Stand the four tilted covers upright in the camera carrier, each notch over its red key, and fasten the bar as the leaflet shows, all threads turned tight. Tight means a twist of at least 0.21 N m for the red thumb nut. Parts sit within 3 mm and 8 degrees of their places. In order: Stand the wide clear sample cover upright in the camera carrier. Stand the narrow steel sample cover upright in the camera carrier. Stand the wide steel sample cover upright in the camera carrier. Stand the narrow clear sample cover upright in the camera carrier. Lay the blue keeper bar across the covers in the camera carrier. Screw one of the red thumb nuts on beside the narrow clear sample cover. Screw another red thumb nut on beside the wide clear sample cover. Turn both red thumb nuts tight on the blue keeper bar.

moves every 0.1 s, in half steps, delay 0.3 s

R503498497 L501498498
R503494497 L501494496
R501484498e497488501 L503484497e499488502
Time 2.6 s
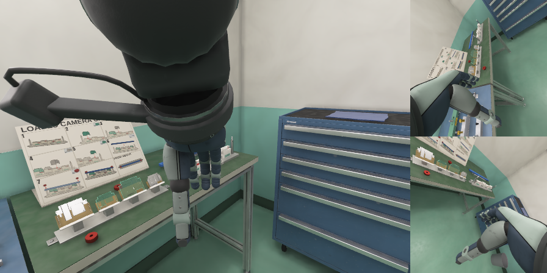C515 R494533302500600500512500599081t513490603i518589604m503590605r489590602e544464246 L411542288500600501488501401081t513510603i518411604m503411605r489410602e448449239

R501472498e497474503 L503470497e499472504
R501460496e499462502 L503458499e499462504
R503450497e499456497 L501450496e503458499
R503446497e499456497 L501446496e503458497
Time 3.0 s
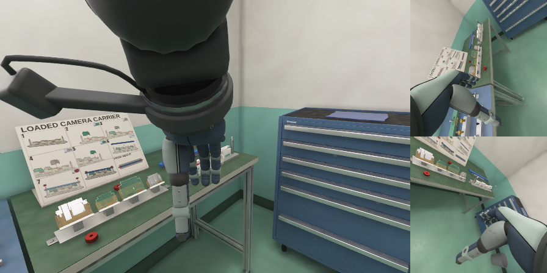C515 R494531302500600500512500599081t513490603i518589604m503590605r489590602e544463245 L412539288500600501488501401081t513510603i518411604m503411605r489410602e448448239

R503452497e500460500 L501452498e500460500
R501458498e499462502 L503458499e499462502
R501462498e499464504 L503462499e499462504
R501464498e499462504 L503462499e499462504
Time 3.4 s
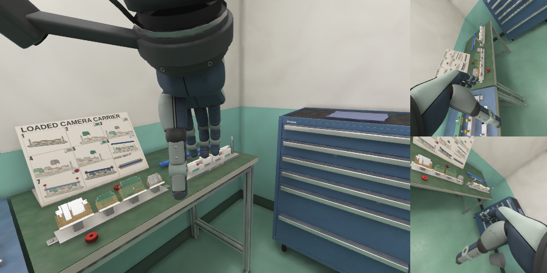C515 R494520302500600500512500599081t513490603i518589604m503590605r489590602e544453245 L411529288500600501488501401081t513510603i518411604m503411605r489410602e449439238

R503458497e499460502 L501458496e499460504
R503454497e500458500 L501456496e499460502
R503460497e497462501 L503460497e499462504
R501462496e497462501 L503460497e499462504
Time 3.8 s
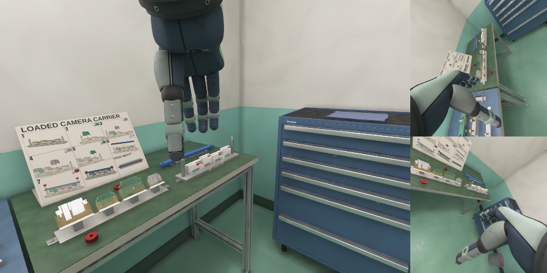C515 R494512302500600500512500599081t513490603i518589604m503590605r489590602e544445245 L412520288500600501488501401081t513510603i518411604m503411605r489410602e448430238

R501460498e499462502 L501458498e499462504
R503464499e499464504 L501464498e496462505
R503476497e500470506 L501476496e492468510
L503488497
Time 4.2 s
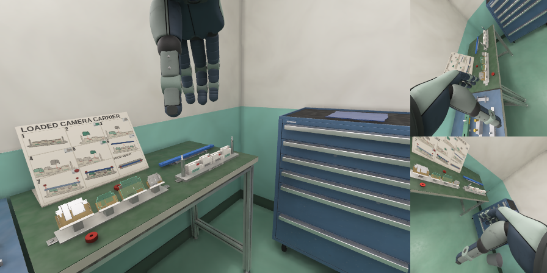C515 R494503302500600500512500599081t513490603i518589604m503590605r489590602e544435245 L412511288500600501488501401081t513510603i518411604m503411605r489410602e449421238

hold
hold
hold
hold
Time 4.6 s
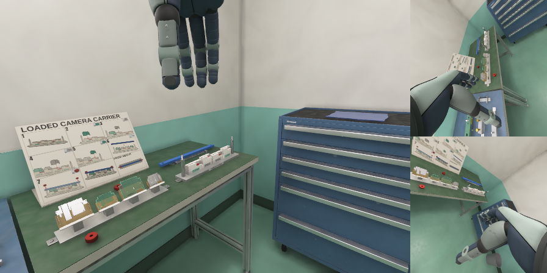C515 R494499302500600500512500599081t513490603i518589604m503590605r489590602e544429246 L412507288500600501488501401081t513510603i518411604m503411605r489410602e448414239

R501496496 L501498496
B502499500
B505498501
B509496503
B514494503
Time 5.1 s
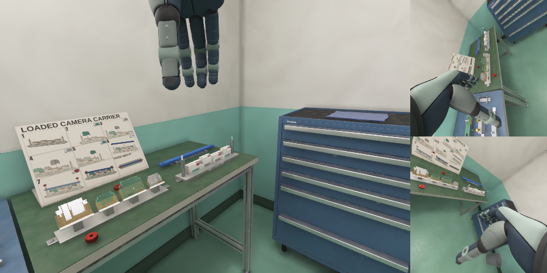C515 R494499302500600500512500599081t513490603i518589604m503590605r489590602e544429246 L412507288500600501488501401081t513510603i518411604m503411605r489410602e448415239

B518492504
B521491505
B524489506
B528487506
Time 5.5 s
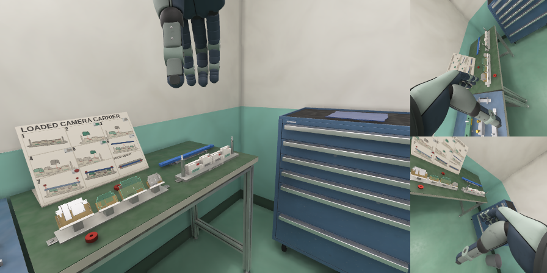C515 R495499305500600500512499599081t513490603i518589604m503590605r489590602e546429249 L413507291500600501489501401081t513510603i518411604m503411605r489410602e450415243

B532486507
B535485508
B538484509
B541482510
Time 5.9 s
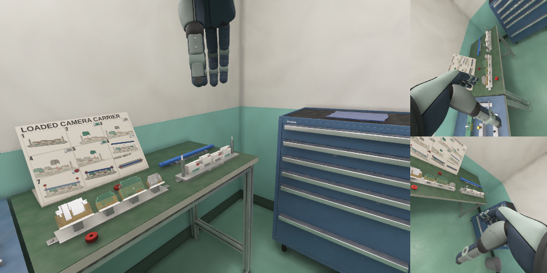C515 R499499315500600500510500599081t513490603i518589604m503590605r489590602e551429260 L417507299500600501491501400081t513510603i518411604m503411605r489410602e455415252

B543481511
B546480511
B549479511
B551478512
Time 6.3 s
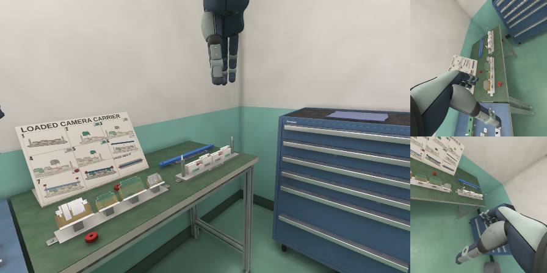C515 R504499329500600500508500600081t513490603i518589604m503590605r489590602e558429277 L422507311500600501493501400081t513510603i518411604m503411605r489410602e462415266

B553477513
B555476513
B556476513
B557475513
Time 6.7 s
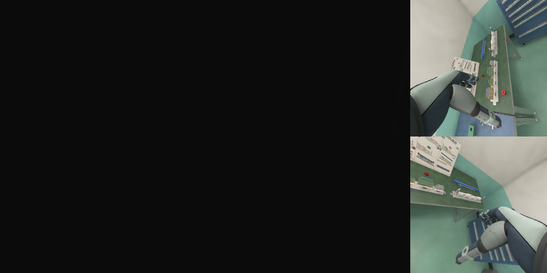C515 R511499351500600500504500600081t513490603i518589604m503590605r489590602e566429299 L430507330500600501497501400081t513510603i518411604m503411605r489410602e470415284

B558475514
B559474514
B560474514
B560474514
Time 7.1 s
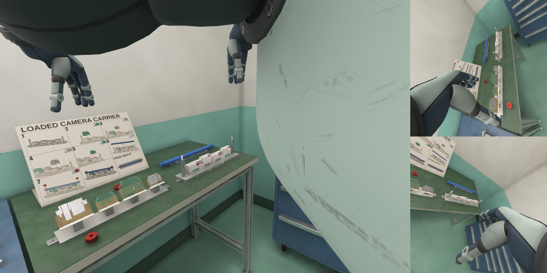C515 R517499375500600500500500600081t513490603i518589604m503590605r489590602e574429325 L437507350500600501501501400081t513510603i518411604m503411605r489410602e479415306

B560474514
B561474514
B560474514
B559475514
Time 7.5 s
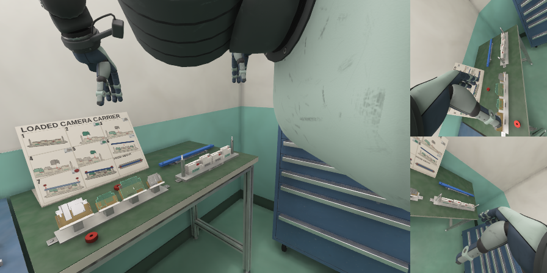C515 R523499400500600500495500600081t513490603i518589604m503590605r489590602e582429352 L444507372500600501505501400081t513510603i518411604m503411605r489410602e488415330

B557475514
B557476513
B556476513
B553477512
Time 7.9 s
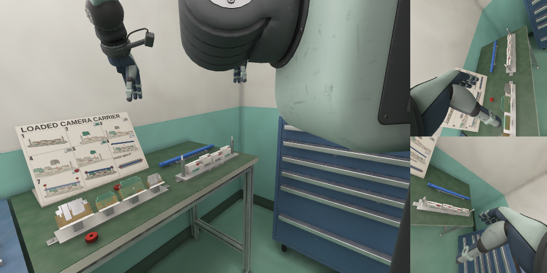C515 R528499426500600500491500600081t513490603i518589604m503590605r489590602e589429381 L450507395500600501509501400081t513510603i518411604m503411605r489410602e496415354

B551477512
B549479512
B547480511
B544481510
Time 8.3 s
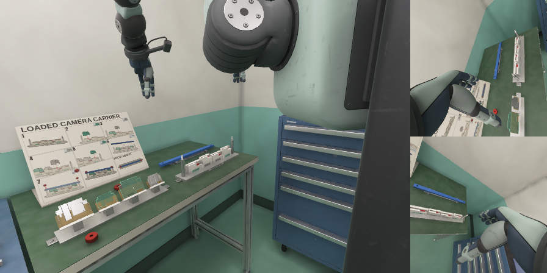C515 R531499449500600500487500599081t513490603i518589604m503590605r489590602e594429407 L455507415500600501513501401081t513510603i518411604m503411605r489410602e502415377

B541482510
B538483509
B535484508
B533486508
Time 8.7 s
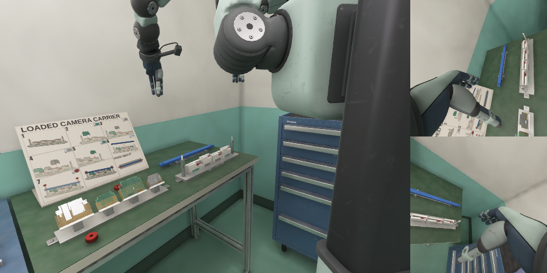C515 R534499470500600500484500599081t513490603i518589604m503590605r489590602e598429430 L459507433500600501517501401081t513510603i518411604m503411605r489410602e507415396

B529488507
B525489506
B521490505
B518492504
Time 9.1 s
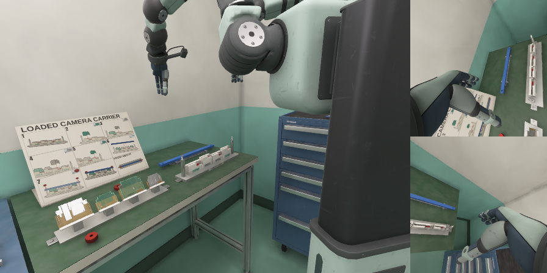C515 R535499485500600500481500598081t513490603i518589604m503590605r489590602e600429447 L461507447500600501519501402081t513510603i518411604m503411605r489410602e510415411

B514494503
B510495503
B506497502
hold
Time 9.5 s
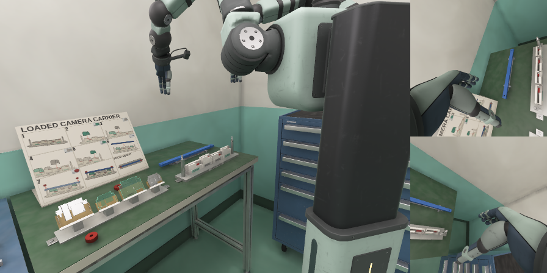C515 R535499495500600500480500598081t513490603i518589604m503590605r489590602e601429458 L462507455500600501521501402081t513510603i518411604m503411605r489410602e512415420

hold
hold
hold
Li501500500r500507501
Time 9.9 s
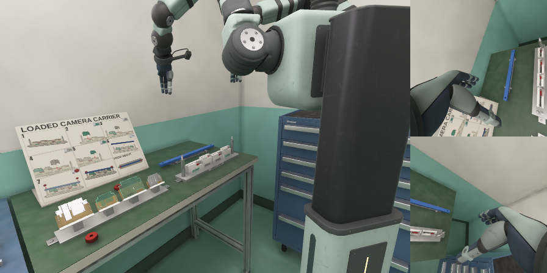C515 R536499498500600500479500598081t513490603i518589604m503590605r489590602e602429461 L462507458500600501521501402081t513510603i518411604m503411605r489410602e512415423

Lm501500500r500532497
Li502500500m502500500r501553476
Lr502547460
Lr501524458
